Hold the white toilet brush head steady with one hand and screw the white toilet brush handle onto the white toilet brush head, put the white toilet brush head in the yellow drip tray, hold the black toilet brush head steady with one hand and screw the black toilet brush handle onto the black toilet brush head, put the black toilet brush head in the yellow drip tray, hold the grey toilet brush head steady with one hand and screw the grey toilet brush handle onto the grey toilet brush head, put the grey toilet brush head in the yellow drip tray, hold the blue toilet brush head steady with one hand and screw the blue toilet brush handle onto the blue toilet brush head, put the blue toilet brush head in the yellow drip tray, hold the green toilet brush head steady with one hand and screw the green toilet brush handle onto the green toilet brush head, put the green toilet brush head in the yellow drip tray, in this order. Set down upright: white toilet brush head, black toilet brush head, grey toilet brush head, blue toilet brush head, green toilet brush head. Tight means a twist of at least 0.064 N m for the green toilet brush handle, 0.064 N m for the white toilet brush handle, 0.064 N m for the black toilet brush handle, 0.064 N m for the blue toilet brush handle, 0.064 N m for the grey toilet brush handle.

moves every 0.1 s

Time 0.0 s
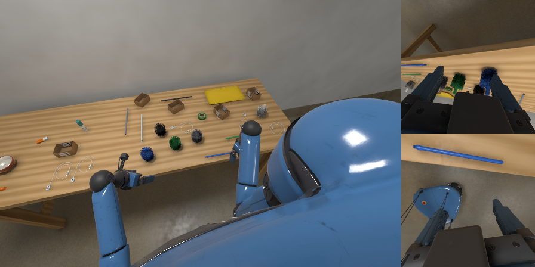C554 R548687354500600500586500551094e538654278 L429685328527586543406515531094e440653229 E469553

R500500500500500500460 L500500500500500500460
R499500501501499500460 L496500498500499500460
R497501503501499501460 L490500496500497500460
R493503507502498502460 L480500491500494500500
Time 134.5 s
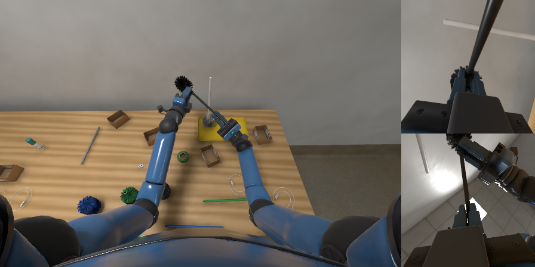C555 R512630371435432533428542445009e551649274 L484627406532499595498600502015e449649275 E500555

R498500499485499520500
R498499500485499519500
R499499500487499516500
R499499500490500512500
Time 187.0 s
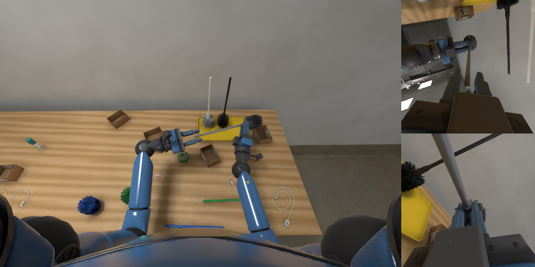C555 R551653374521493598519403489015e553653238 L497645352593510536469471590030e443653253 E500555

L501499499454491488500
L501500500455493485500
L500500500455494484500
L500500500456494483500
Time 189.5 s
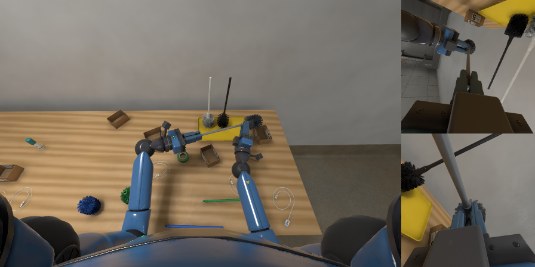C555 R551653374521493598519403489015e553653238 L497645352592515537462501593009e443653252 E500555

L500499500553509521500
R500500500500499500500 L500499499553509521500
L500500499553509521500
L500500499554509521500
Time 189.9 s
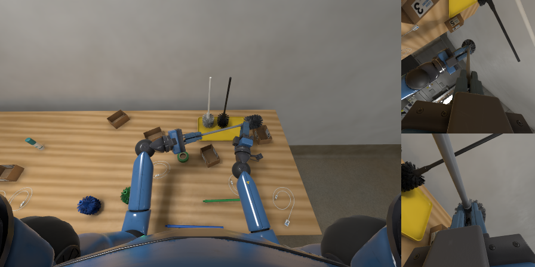C555 R551653374521493598519402489015e553653238 L497645352591515538486423563009e443653252 E500555

L500499500553510521500
L500499500553510521500
L500500500553509521500
L500500499553509521500
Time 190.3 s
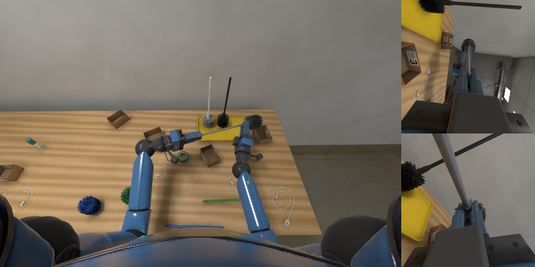C555 R551653374521493598519402489015e553653238 L497645353592514537521403486009e443653252 E500555

L500500499553509522500
L500500499553509522500
L500500500553509521500
L500500500553509521500
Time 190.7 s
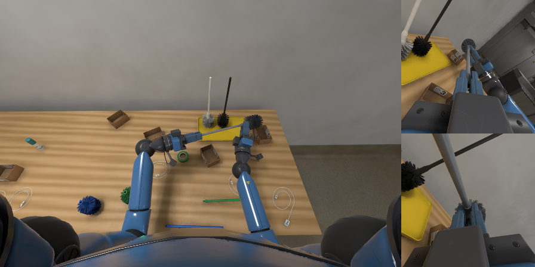C555 R551653374521493598519402489015e553653238 L498645353592514537539456420009e443653252 E500555

L500499500553509522500
L500499499554508522500
L500500499553509521500
L500500499553509521500
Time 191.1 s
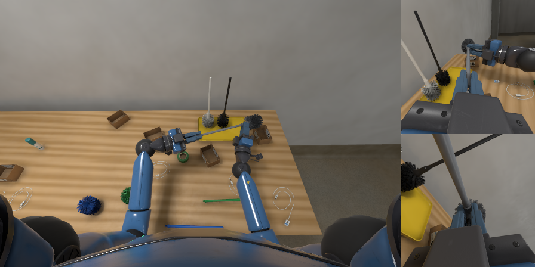C555 R551653374520493598519402489015e553653238 L498645353592514537532531410009e443653252 E500555

L500500500553509521500
L500499500553509521500
L500499500553509522500
L500500499554509522500
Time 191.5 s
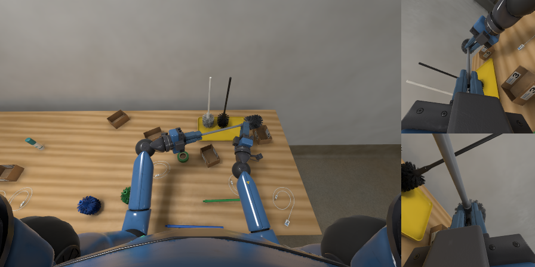C555 R551653374521493598520403489015e553653238 L498645353592515537500593463009e443653252 E500555

L500500499550508520500
L500500499530505512500
L500500500510502504500
L500500500
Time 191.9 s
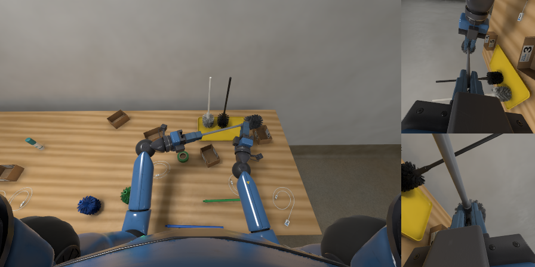C555 R551653374520493598519402489015e553653238 L498645353592514538481598511009e443653252 E500555

hold
L500499499500501500515
L500499499500501500511
hold
L500500500
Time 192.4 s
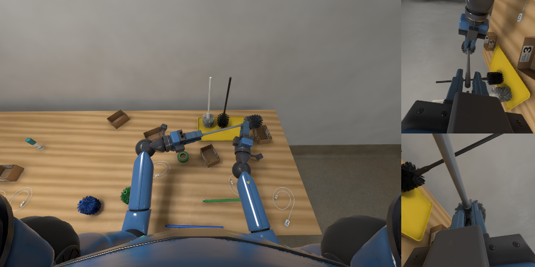C555 R551653374520493598520403489015e553653238 L498644352592514537481597511020e443653252 E500555

L500500500496499498500
L500500500477496491500
L500500500457494483500
L500499500449492479500
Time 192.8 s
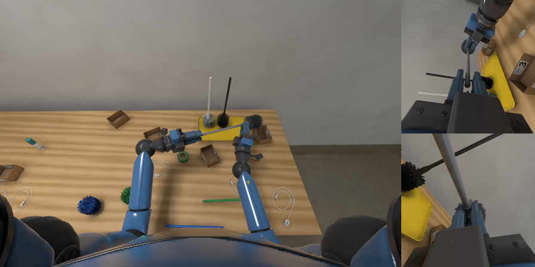C555 R551653374520493598520403489015e553653238 L498645353592514537495597476020e443653253 E500555

L500499500447492479500
L500500499447492479500
L500500500446491479500
L500500500446492479500
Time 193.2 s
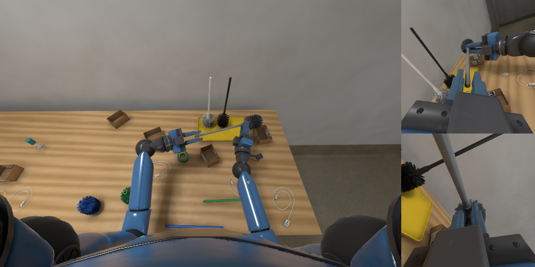C555 R551653374520493598519403489015e553653238 L498645352592514537524554420020e443653252 E500555

L500499500447492478500
L500500500447491478500
L500500500447492479500
L500500500447492479500
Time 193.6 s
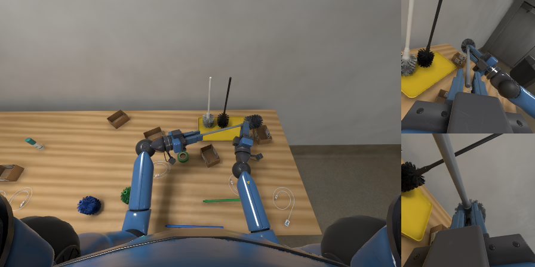C555 R551653374520493598519403489015e553653238 L498645353592514537539459418020e443653253 E500555

L500500500447492479500
L500499499447492478500
L500499500447491478500
L500500500447491479500
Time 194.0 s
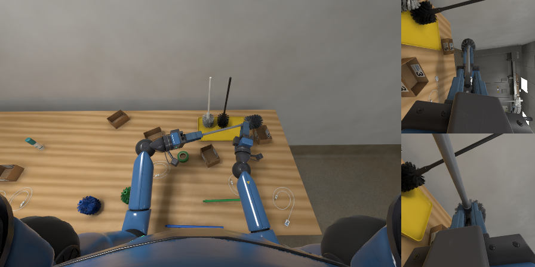C555 R551653374520493598519403489015e553653238 L498645353592514537522404483020e443653252 E500555

L500500499447492479500
L500500499446492478500
L500499500447492478500
L500499500447492479500
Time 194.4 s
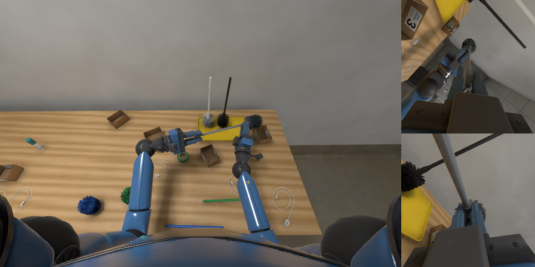C555 R551653374520493598519403489015e553653238 L498645352592514537488421560020e443653252 E500555

L499500500447492479500
L499500500447491479500
L500500500447491478500
L501499500447492478500
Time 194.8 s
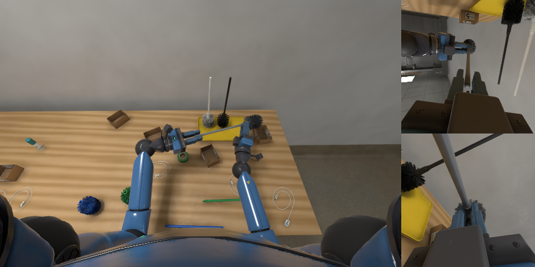C555 R551653374520493598519403489015e553653238 L498645353592514537463498593020e443653252 E500555

L500500500447492479500
L500500500447492479500
L500500499450492480500
L500500499469495488500
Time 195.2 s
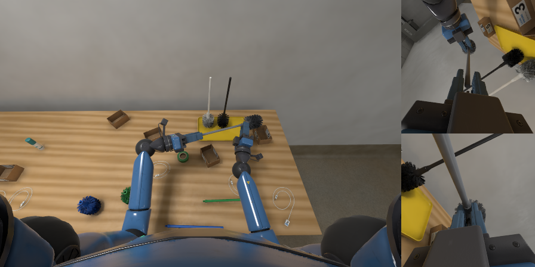C555 R551653374520493598519403489015e553653238 L498645352592514537466574557020e443653252 E500555

L500499500490498496500
L500499500
hold
L500500500500500500480
hold
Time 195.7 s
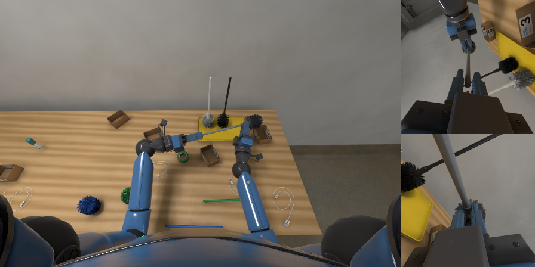C555 R551653374520493598519403489015e553653238 L498645352592514537467581549020e443653252 E500555

hold
hold
hold
hold
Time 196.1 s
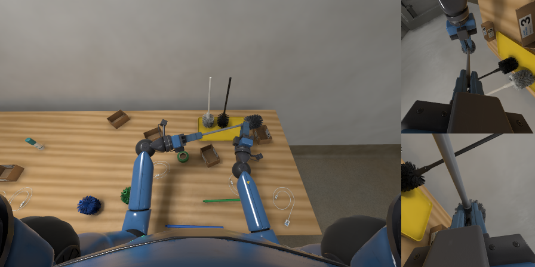C555 R551653374520493598519402489015e553653238 L498645353592514537467581549009e443653252 E500555

L500500500504501502500
L500500500523504509500
L500500500543507517500
L500499499552508521500
